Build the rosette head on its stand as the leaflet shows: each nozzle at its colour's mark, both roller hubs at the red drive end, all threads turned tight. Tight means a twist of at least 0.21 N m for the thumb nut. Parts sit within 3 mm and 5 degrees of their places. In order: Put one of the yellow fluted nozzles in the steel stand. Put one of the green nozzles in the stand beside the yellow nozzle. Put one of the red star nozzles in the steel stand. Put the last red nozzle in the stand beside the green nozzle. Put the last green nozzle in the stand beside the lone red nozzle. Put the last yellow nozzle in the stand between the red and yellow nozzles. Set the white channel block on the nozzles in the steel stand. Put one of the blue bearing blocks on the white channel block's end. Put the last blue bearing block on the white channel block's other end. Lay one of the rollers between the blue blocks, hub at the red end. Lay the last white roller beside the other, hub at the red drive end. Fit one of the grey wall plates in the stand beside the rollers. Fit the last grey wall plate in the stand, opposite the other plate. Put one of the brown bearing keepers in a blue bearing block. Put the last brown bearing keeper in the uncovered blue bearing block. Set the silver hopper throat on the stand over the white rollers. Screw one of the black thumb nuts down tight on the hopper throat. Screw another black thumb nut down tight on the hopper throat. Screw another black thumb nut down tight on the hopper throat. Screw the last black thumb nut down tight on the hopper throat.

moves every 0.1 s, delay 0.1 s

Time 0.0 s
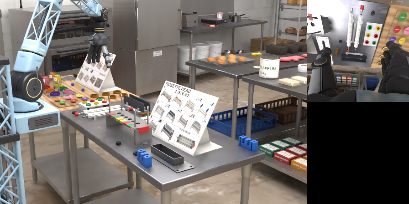C517 R420627887500600500442500581152t500408676i530590678m500590678r470590678e383514787

hold
R500503500
R500510500e500509500
R500519500e500518500
R500525499e500524500
R500525500e500523500
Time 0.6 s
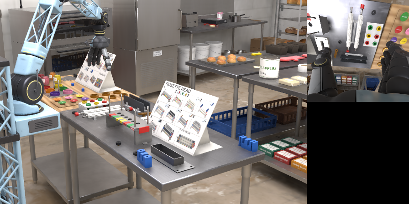C517 R420633888500600500442500581152t500408676i530590678m500590678r470590678e383520787

R500522499e500522500
R500515500e499519498
hold
hold
hold
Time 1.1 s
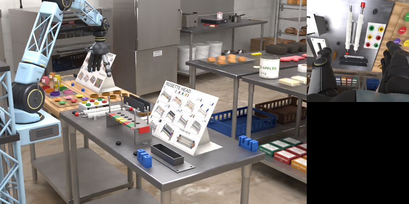C517 R420640887500600500442500581152t500408676i530590678m500590678r470590678e382527787

hold
hold
hold
Ri500504498r500504498
Ri500515493r500515493
Ri500522489r500522489
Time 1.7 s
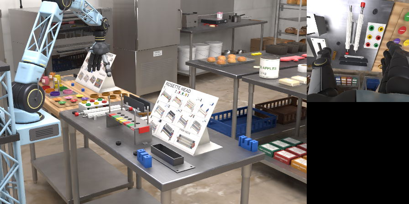C517 R420640888500600500442500581152t500408676i530594676m500590678r470594676e383527787

Ri500523487r500523487
Ri500517488r500517488
Ri500511492r500511492
Ri500509492r500509492
Ri500507494r500507494
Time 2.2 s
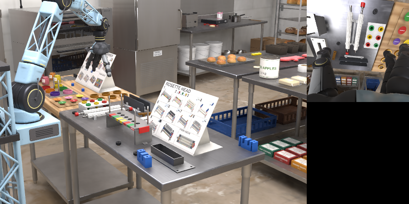C517 R420640887500600500442500581152t500407676i530621661m500590678r470621661e383527787

Rt500501500m500499500
R495505503500502500500t500505500m500496500
R489511507500505500500t500508500m500492500
R479525514500512500500t500510500m500490500
R472537519500519500500t500511500m500490500
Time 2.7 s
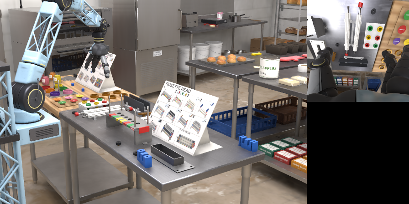C517 R417643889500600500446500584147t500413676i530625657m500584679r470625657e382528788

R466547522500525500500t500509499m500490499
R465551523500528500500t500508499m500490499
R465552523501530500500t500506499m500490499
R465553523501530500500t500506500m500489500
R467551522501528500500t500507500m500489500
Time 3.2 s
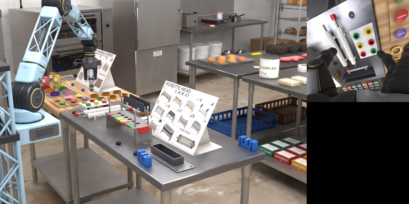C517 R399670902500600499495501600117t500426676i530625657m500566678r470625657e376538807

R470548520501524499500t500508500m500488500
R477539515501517499500t500509500m500488500
R485528509501510500500t500509500m500488500
R494514504501505500500t500509500m500488497
R499505501t500509500m500488492
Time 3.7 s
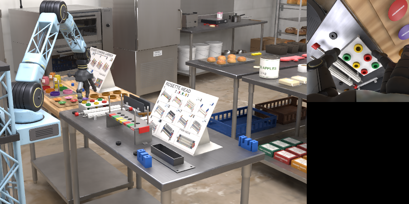C517 R389687909500600499522501598088t500437676i530625657m500549677r470625657e370547819

Rt500509500m500489487
Rt500509500m500490485
Rt500509500m500491490
Rt500510496m500496495
Rt500511490m500497498
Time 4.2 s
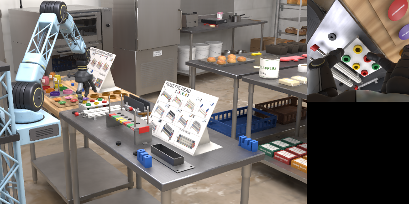C517 R389687909500600500522500598060t500450676i530625657m500533661r470625657e370547819

Rt500512485
Rt500511485
Rt500509492m500498500
Rt500505502i500496503m500490497r500496503
Rt500496503i500501500m500500501r500501500
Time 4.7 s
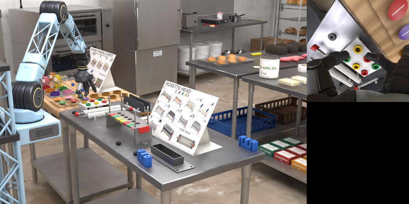C517 R389687909500600500522500598040t500466660i530624657m500529659r470624657e370547819

Rt500498498i500501499m500502501
R500502500t500501496r500502498
R500507500t500501498i500501500m500499499
R500514500500499501500t500506499i500495505m500489496r500495504
R500518499t500500499i500499501m500501500r500501500
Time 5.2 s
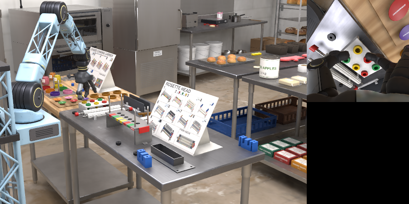C517 R389690909500600500522500598039t500465659i530625657m500528659r470624657e371549820

R500518499t500502498m500499500r500501500
R500513499t500500499m500507502
R500508500i500503497
Rm500503501
Ri500504497
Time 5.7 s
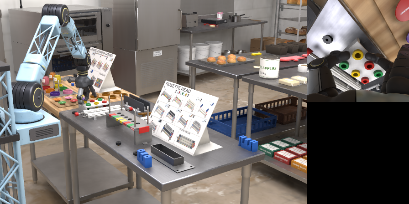C517 R389696909499600500521500598039t500467657i530622660m500530659r470625657e372551822

Ri500504496m500501501
Ri500503497
Rt500502501i500501499m500500501
Rt500506501m500496501
Rt500509500m500492500
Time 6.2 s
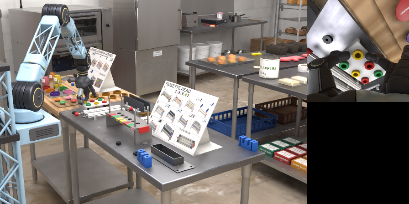C517 R389696909499600500521500598037t500469658i530625657m500530660r470625657e372551822

Rt500511500m500489500
Rt500501499i500499501m500496499
Rt500506496i500494505m500488494r500497503
Rt500511493i500493506m500479488r500493506
Rt500514492i500493506m500477486r500491507
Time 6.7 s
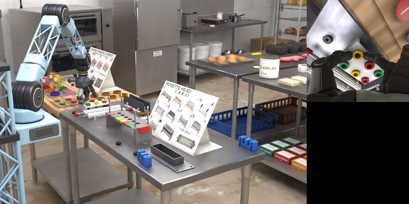C517 R389696909499600500521500598025t500474657i530621660m500523659r470622659e372551822

R500499500t500516493i500492506m500476488r500492506
R500491500i500492506r500492506
R500480500i500492506r500492505
R502462498500501500500i500492505r500492505
R504450495500502500500t500515492i500492505m500475487r500492505
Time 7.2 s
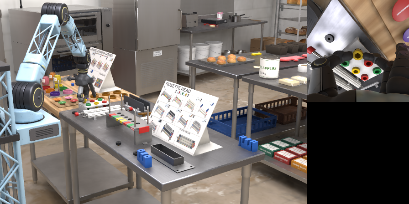C517 R389689909499600500522500598025t500475657i530610669m500523659r470609669e371548819

R512443484500503500500i500493505r500492505
R520444472500504500500i500492504r500492505e498467462
R529451460499505500500i500495503r500493504
R533460453499506500500i500500499
R537469448499506500500i500498500
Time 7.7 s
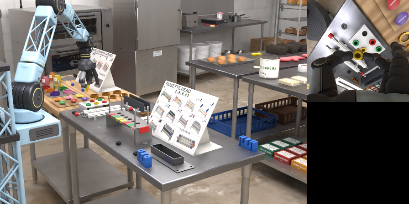C517 R399663894500600500529500596024t500475657i530601674m500523659r470599675e370532800

R540475445499506500500
R540480443499507501500i500495502r500498500
R540484443499507501500i500495502
R541487442499507500500
R541490442499507500500r500498501
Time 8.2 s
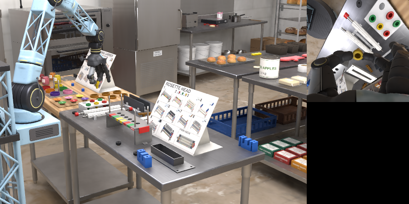C517 R419653866499600501539499592024t500475657i530595676m500523659r470596675e373521779

R541494442499507500500
R542496442499507500500
R542499442499507500500
R541502442499507500500
R541507442499507500500
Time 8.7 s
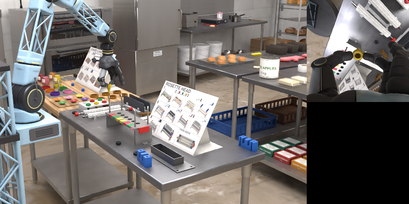C517 R439651836499600501550500586024t500475657i530594676m500523659r470595676e375517765

R541511443499507500500
R539519444499506499500
R537526448499505499500
R530536457499505499500e521508508
R522542469500504500500e524511515
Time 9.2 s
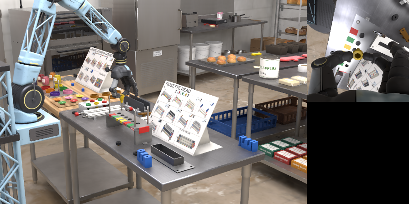C517 R458662809499600500559500581024t500475657i530594676m500523659r470595676e383518762

R512538483500503500500
R505528492
R501515497
hold
hold
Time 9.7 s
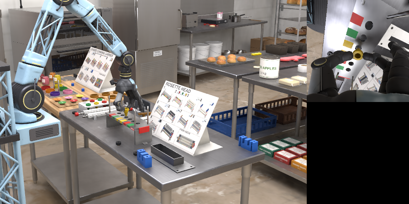C517 R461675804499600500561500579024t500475657i530594676m500523659r470594676e390522767

hold
R500504501498501500500
R501510502496501500500
R501517502496501501500
R501520501
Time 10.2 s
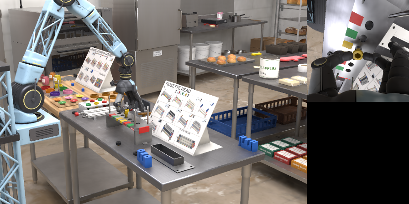C517 R461678805499600497562504579024t500475657i530594676m500523659r470594676e392524771

R500517500
R500512500t500511494m500481490
R500506500500500500500t500504498m500493497
R500503500t500499500m500500501
Rm500501500
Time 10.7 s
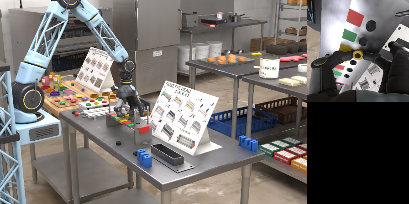C517 R461684805498600496562505578026t500474658i530594676m500524660r470594676e395526774

hold
Rt500499499m500500499
Rt500497499i500502499m500502499r500502499
Rt500494500i500511494m500505500r500511494
Rt500493501i500517491m500506500r500519489
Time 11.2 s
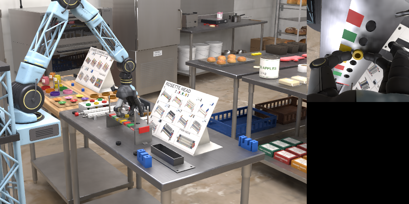C517 R461684805498600496562504578032t500471657i530597675m500527660r470597675e395526774

Rt500496501i500522487m500504501r500520488
Rt500499500i500518489m500501500r500519488
R500495500t500499500i500513490m500501500r500513491
R500486500i500508494r500508493
R499471502500502500500
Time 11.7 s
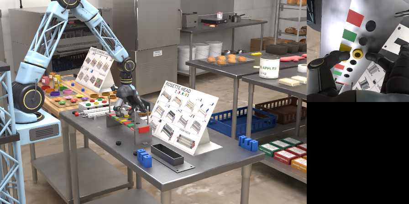C517 R461681805498600496562504578040t500467658i530622660m500531660r470623659e394525773

R497457505500506500500r500502498
R493448515500509500500i500501499r500503497
R488447527500511500500r500503497
R483455541500512500500r500505496
R478467552500513500500
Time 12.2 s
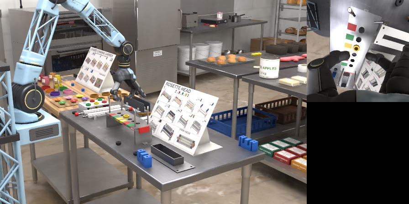C517 R458660812498600497572503570041t500466658i530624657m500531660r470619662e384519766

R475481560500515500500r500505496
R473492563500516500500r500504496
R472501564501516501500
R472506563501516500500
R473510562501516500500r500501499
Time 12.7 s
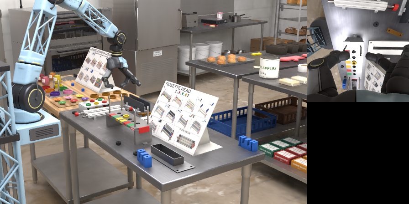C517 R444654846498600498589503545041t500466658i530625657m500531660r470624657e378522778

R473513562501517500500
R474516562502517500500e492518540
R474518561502517499500
R473519561501516499500
R474521560501516499500
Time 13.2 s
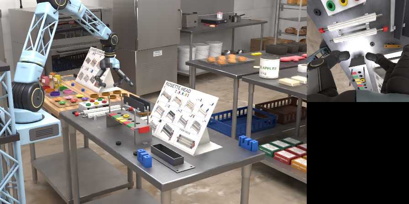C517 R431662877498600499598502517041t500466658i530625657m500531660r470625656e374531798

R475523560501516499500
R475525559501515499500
R475527558501514499500
R475528558502514499500
R477529554502512499500
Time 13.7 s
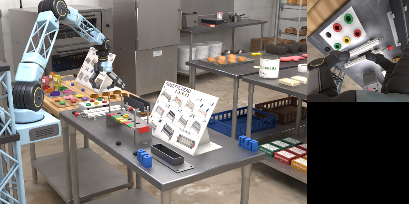C517 R420673904499600499600501493041t500466658i530625657m500531660r470625656e370544816

R479530548502510499500
R485528537501507500500
R491523523501505500500
R497515510
R499506502
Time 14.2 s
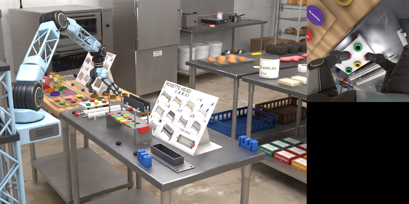C517 R412687924500600499598500479041t500466658i530625657m500531660r470625656e366563833

hold
R500499500501500500500
hold
R501501500
R501505500
R502511500
